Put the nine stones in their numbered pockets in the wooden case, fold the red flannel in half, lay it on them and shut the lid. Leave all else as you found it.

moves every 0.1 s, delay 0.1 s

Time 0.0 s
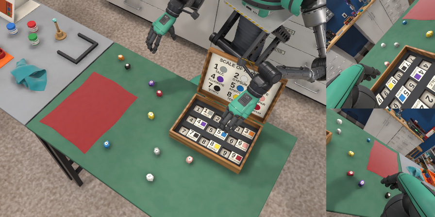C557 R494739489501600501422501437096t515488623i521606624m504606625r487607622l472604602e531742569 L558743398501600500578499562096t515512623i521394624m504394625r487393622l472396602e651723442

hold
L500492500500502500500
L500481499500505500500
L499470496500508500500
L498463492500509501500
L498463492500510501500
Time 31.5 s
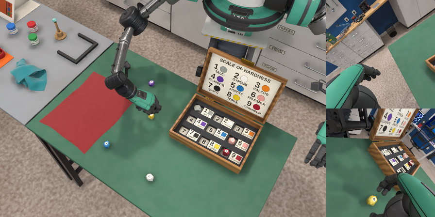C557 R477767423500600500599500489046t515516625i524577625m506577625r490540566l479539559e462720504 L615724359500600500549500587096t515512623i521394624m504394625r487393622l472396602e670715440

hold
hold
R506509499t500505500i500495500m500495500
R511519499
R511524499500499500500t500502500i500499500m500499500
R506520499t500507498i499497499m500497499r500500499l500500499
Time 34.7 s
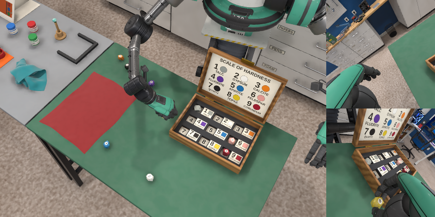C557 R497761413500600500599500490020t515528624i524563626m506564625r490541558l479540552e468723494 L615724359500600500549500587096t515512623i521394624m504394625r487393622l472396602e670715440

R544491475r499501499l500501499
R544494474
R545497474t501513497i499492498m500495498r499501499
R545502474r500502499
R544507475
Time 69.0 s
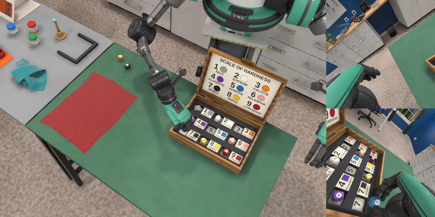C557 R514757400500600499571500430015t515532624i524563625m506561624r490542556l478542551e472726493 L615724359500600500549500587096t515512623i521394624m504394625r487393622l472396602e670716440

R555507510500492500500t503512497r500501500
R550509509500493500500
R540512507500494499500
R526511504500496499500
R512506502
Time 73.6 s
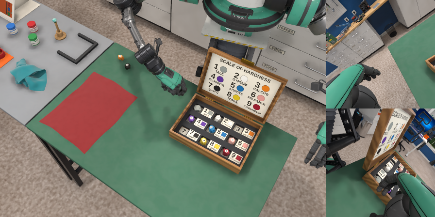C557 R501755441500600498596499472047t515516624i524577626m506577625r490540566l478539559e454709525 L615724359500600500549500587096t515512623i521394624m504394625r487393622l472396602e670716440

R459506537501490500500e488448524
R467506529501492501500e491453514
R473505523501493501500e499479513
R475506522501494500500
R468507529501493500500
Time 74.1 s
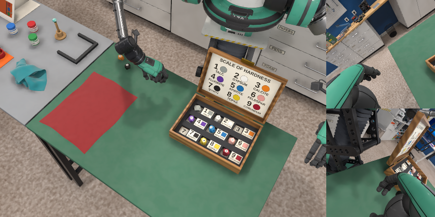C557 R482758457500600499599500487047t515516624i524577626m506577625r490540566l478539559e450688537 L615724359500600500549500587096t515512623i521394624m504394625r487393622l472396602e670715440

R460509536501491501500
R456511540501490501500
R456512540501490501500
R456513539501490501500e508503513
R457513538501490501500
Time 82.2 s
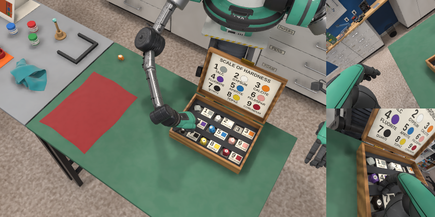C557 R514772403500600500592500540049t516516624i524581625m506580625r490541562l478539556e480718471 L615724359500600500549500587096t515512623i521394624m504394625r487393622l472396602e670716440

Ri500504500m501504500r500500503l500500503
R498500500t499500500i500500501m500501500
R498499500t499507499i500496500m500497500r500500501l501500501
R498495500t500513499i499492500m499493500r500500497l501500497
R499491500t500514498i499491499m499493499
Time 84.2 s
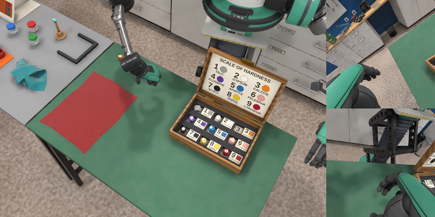C557 R473758456475596513590519539046t515516624i523577625m506577625r490540566l479539560e449699515 L615724359500600500549500587096t515512623i521394624m504394625r487393622l472396602e670716440

R465502547502510498500
R466503547502511497500
R466504547502512496500
R465505547502514496500
R465506547501515495500
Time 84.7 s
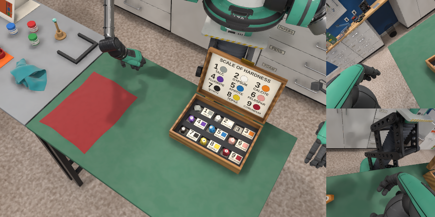C557 R456759480482596520597513522046t515516624i523578625m506577625r490540566l479539560e448676534 L615724359500600500549500587096t515512623i521394624m504394625r487393622l472396602e670716440

R465509547500516493500
R466512546499517493500
R471514540499516493500
R477514531499513494500
R486511518499508496500
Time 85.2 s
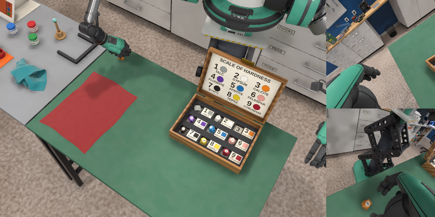C557 R440765502499598521600502494046t515516624i523578625m506577625r490540566l479539560e451663540 L615724359500600500549500587096t515512623i521394624m504394625r487393622l472396602e670716440

R494505508
hold
hold
hold
R507509499t500504500i500497500m500496500
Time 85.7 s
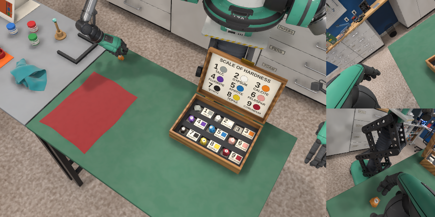C557 R438767505502598521599500489046t515516624i523578625m506577625r490540566l479539560e450664540 L615724359500600500549500587096t515512623i521394624m504394625r487393622l472396602e670716440

R512519499t500505500i500496500m500495500
R512523499t500505500i500496500
R507520499t500502499i500500501
R503514499t501507499i500498500m500497499r500500498l500500499
R501508500t500501500i500499500m500499500r499500500l501500500
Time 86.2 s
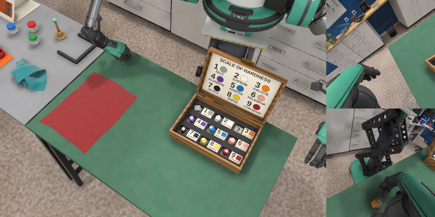C557 R442775505502598521599500489037t515521624i523574626m506572625r490540566l479539560e449668539 L615724359500600500549500587096t515512623i521394624m504394625r487393622l472396602e670716440

Rt500505499i500497499m500497499r500500499l500500499
Rt500498500i500499500m500501500r500500501l500500501
hold
Rt500497501
R500500500
Rt500504500i500495500m500496500
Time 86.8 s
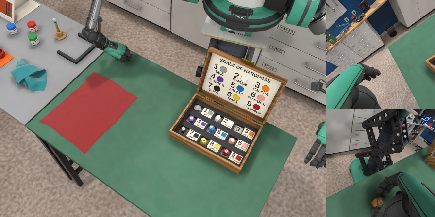C557 R442777505502598521599500489035t515522624i523572625m506572625r490540566l479539560e449669538 L615724359500600500549500587096t515512623i521394624m504394625r487393622l472396602e670716440

Rt500505500
Rt500505500i500495500m500496500
Rt500504500i500495500m500496500
Rt500504500i500495500m500496500
Rt500504500i500495500m500496500
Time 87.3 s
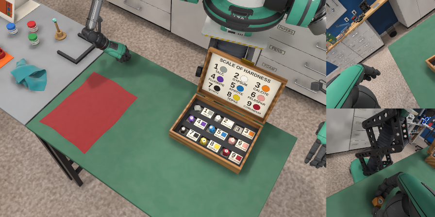C557 R442777505502598521599500489023t515528624i523564625m506566625r490540566l479539560e449669538 L615724359500600500549500587096t515512623i521394624m504394625r487393622l472396602e670716440

Rt500499500i500495500m500501500
Rt500504499i500499499m500499499l500500499
R500500500t501510497i499497498m500496498r500501498l500500498
Rt501512497r500500497l501500497
R503495498t501510498i499496499m500495499r500500497
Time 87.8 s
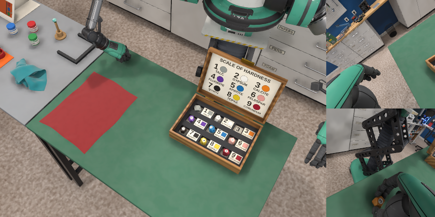C557 R442777505502598521599500489020t515529624i524562625m506566625r490540565l478539559e449669538 L615724359500600500549500587096t515512623i521394624m504394625r487393622l472396602e670716440

R507488493r500500497l501501497
R515482486t500508498r500500497
R524481478500501500500r500500497l500500498
R534482470500502500500r500500497l500500498
R540484465500503500500
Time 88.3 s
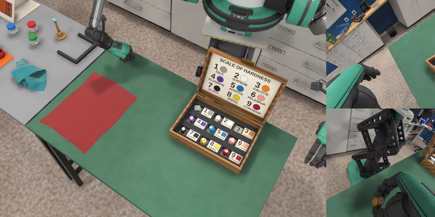C557 R449770498502598521599500488019t515530624i523562625m506566625r490540560l479540555e450666539 L615724359500600500549500587096t515512623i521394624m504394625r487393622l472396602e670716440

R544486463500503500500r500501497l500501498
R545488463500503500500
R546488463500503499500t501510498i499495499m500494498l500501498
R546490463500503499500t501511497r500501499
R546491463499503500500l500501499
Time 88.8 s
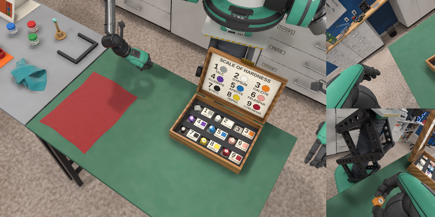C557 R471764479503598521599501483019t515530624i523562625m506565625r490541557l478541552e449669538 L615724359500600500549500587096t515512623i521394624m504394625r487393622l472396602e670716440

R547491463499503500500r499501499
R547491463500503500500
R547492464500503499500t500511497i499494498r500501499
R547493464499503499500e502540473
R548494465499503500500m500493497e504538468
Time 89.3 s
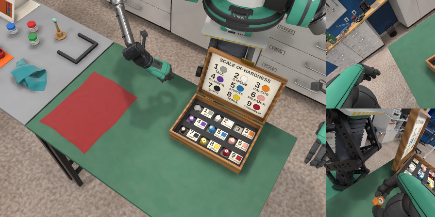C557 R495760460504598521598500479019t515530624i523562625m506565625r490542556l478542551e447686529 L615724359500600500549500587096t515512623i521394624m504394625r487393622l472396602e670716440

R548494464499503500500t501512496i499494498e507537463
R548495464500503500500
R548495465500503500500
R548496465499503500500
R548497465499503500500
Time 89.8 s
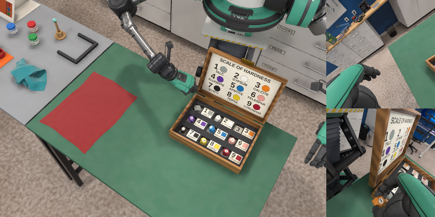C557 R519757442505598522597501474018t515530624i523562625m506565625r490543556l478542551e452705510 L615724359500600500549500587096t515512623i521394624m504394625r487393622l472396602e670716440

R548498465499503499500
R549500466499503499500
R549501466499503500500
R549502465499503500500
R548503465499503500500e535506460
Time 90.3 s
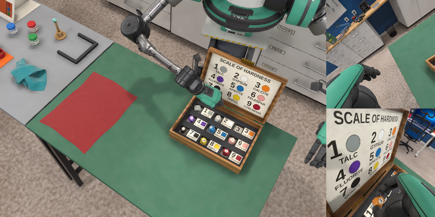C557 R544757424506598521595501470018t515530624i523562625m506565625r490543556l478542551e465717487 L615724359500600500549500587096t515512623i521394624m504394625r487393622l472396602e670716440

R548506466499503500500e536504462
R548508466499503500500e539503465
R543513470499503499500
R534514475499503499500
R521513485
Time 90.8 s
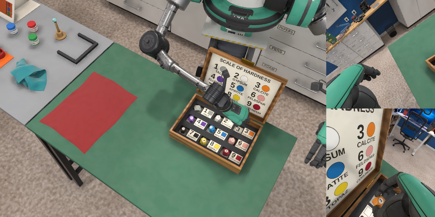C557 R567761407507598521594501465018t515530624i523562625m506565625r490543556l478542551e485719468 L615724359500600500549500587096t515512623i521394624m504394625r487393622l472396602e670716440

R509507493
R501503498499501500500
hold
hold
hold
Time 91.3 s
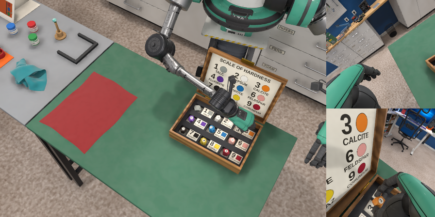C557 R571764404507598520593501464018t515530624i523562625m506565625r490543556l478542551e490720465 L615724359500600500549500587096t515512623i521394624m504394625r487393622l472396602e670716440

hold
R498506501
R497512501
R497517501
R499516501
R500513501
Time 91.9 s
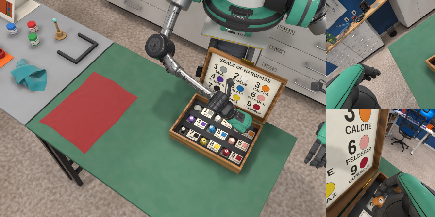C557 R570769405507598520593501464018t515530624i523562625m506565625r490543556l478542551e490721466 L615724359500600500549500587096t515512623i521394624m504394625r487393622l472396602e670716440

R500508500
R500504500
hold
hold
Lm500501500
Li498500500m500515500r500508501l500501501
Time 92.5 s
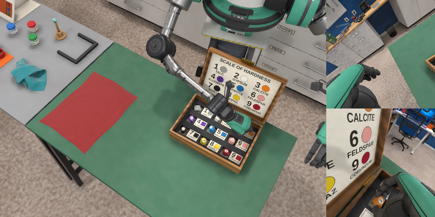C557 R570772405507598520593500464018t515530624i523562625m506565625r490543556l478542551e491723467 L615724359500600500549500587096t515512623i521394624m504394625r487393622l472396602e670716440

Li496500500m500547485r500538496l502520507
Li495500500m501554465r502562471l505552498
Lm502539454r502551451l507561471
Li498500500m502516466r503523453l505538452
Lm501504484l502511465
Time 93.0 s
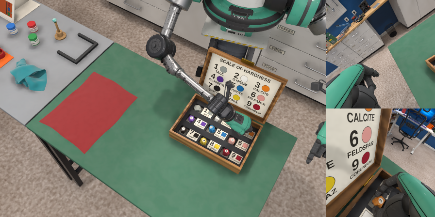C557 R570772405507598520593500464018t515530624i523562625m506565625r490543556l478542551e491723467 L615724359500600500549500587072t515512623i516396624m505454584r490459582l478459587e670716440

Ll500499484
Lr500500498
Rt500506499i500497499m500497499 L496494496500502500500t500495501i500505501r500500499l500500497
R500499500t500499500i500499500m500499500 L488483489500507500500t500489502i500511502
Ri500501500m500501500 L478475480500512500500t500488501i500512501
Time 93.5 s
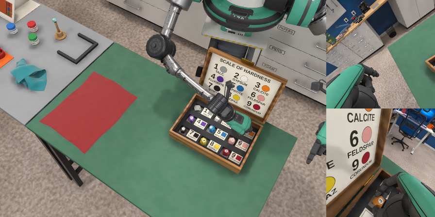C557 R570772405507598520593500464019t515529624i524562625m506565625r490543556l478542551e491723467 L614722358500600500551500586067t515509624i515398625m506456575r490460567l478461560e669715439

R500498500t500499500i500502500m500502500 L469473472500517500500t500488500i500513500
R500495500t500499500i500503500m500503500 L463475467500519500500t500490500i500510500
R500491500t500498500i500503500m500503500 L461476465499520500500t500496500i500505500
R496484499500502500500t500492500i500510500m500508500r500500503l501498502 L460476465499520501500
R490477497500505500500t500487500i500515500m500513500r500499504l500499503 L460476466499521501500t500492500i500508500m500500499r500500499
